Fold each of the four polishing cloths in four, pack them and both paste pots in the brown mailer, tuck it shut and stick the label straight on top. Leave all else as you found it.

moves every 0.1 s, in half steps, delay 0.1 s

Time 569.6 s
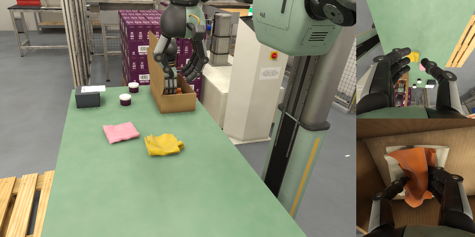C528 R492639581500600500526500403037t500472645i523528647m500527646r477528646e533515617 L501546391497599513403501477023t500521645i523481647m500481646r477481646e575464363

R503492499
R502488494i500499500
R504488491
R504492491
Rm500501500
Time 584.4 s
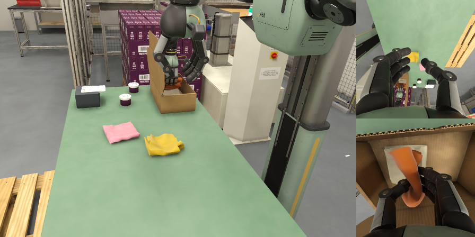C528 R494621575502600492526491404006t500487644i523508646m500510647r477510646e541511622 L501546391497599513403501477023t500521645i523481647m500481646r477481646e575463363

R509450473
R510452470
R513460462503500499500
R516472455
R516482448502500501500e465490484
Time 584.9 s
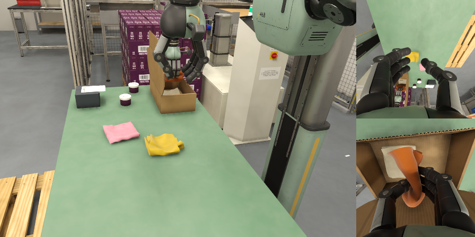C528 R496610567502600493526493404006t500487644i523509646m500510647r477510646e541509622 L501546391497599513403501477023t500521645i523481647m500481646r477481646e575463363

R517488447
R517490447
R520494445
R518494445
R518496445500500500500
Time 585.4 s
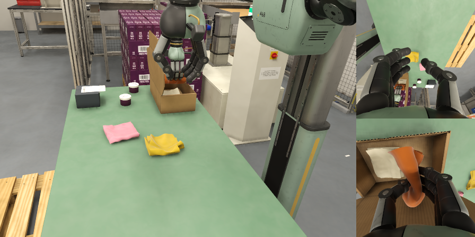C528 R501607552501600495526494404006t500487644i523509646m500510647r477510646e530508616 L501546391497599513403501477023t500521645i523481647m500481646r477481646e575463363

R518496445502500501500
R520496445e451494461
R520496445
R517496447
R520498445
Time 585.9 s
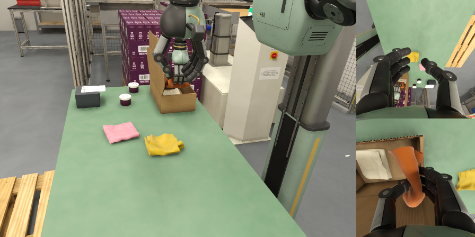C528 R505607538501600496526496403006t500487644i523509646m500510647r477510646e520507608 L501546391497599513403501477023t500521645i523481647m500481646r477481646e575463363

R520498445
R520500444502500501500
R522502446e454498438
R521504448
R521506448
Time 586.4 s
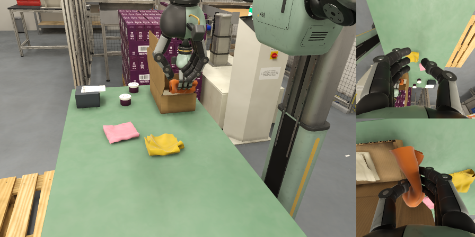C528 R510607522501600498526497403006t500487644i523509646m500510647r477510646e506508591 L501546391497599513403501477023t500521645i523481647m500481646r477481646e575463363

R523510449
R523510449502500501500
R522512451
R520516450
R519520452
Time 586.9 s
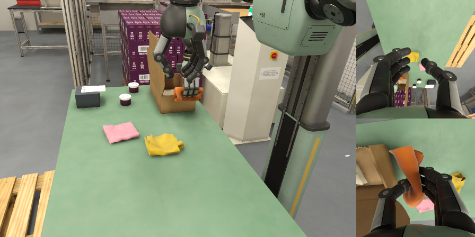C528 R515611510500600499526499403006t500487644i523509646m500510647r477510646e499511577 L501546391497599513403500477023t500521645i523481647m500481646r477481646e576463363

R521524452502500501500
R518530460
R517538468e493528454
R514544475r500500501e497530464
R510550480e499532470
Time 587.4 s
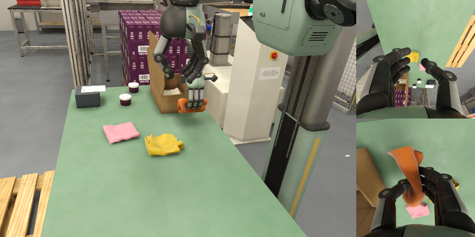C528 R519621498500600501526501403006t500487644i523509646m500510647r477510646e495520559 L501546390497599514403501477023t500521645i523481647m500481646r477481646e576463363

R507548481
R510548480496500500500
R510546476492500499500
R509546478488500497500
R507534481486500497500
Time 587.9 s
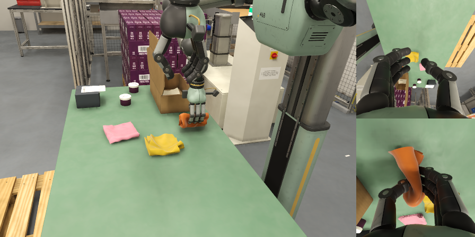C528 R521634491501600496526495403006t500487644i523509646m500510647r477510647e496529555 L501546390497599514403500477023t500521645i523481647m500481646r477481646e576463363

R505522487488500497500
R502508494
R503502499
hold
hold
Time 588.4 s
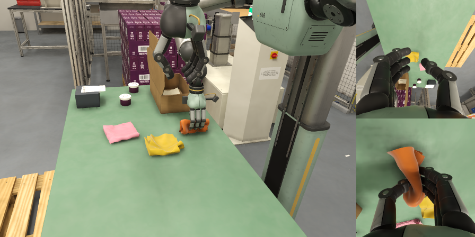C528 R522638489502600490526490404006t500487644i523509646m500510647r477510647e498532557 L501546391497599514403500477023t500521645i523481647m500481646r477481646e576463363

hold
hold
R501498503
R500498504
hold
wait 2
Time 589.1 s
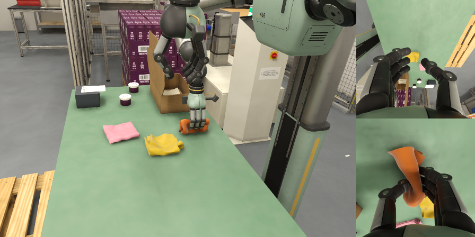C528 R522637489502600490526490404006t500487644i523509646m500510647r477510647e498532558 L501546391497599514403501477023t500521645i523481647m500481646r477481646e576463363

hold
R501502503
hold
R500504504
R500506506
R501506507
R501506507502500501500
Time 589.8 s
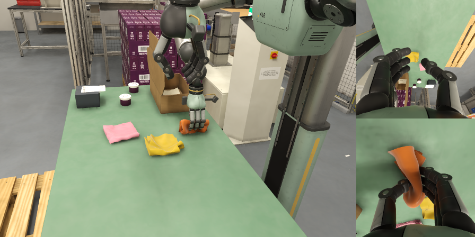C528 R522639490502600490526490404006t500487644i523509646m500510647r477510647e498533558 L501546391497599514403501477023t500521645i523481647m500481646r477481646e576463363

R499504508
R499504508502500501500
R500504511502500501500t500500501
R500504511502500501500
R499504508502500501500
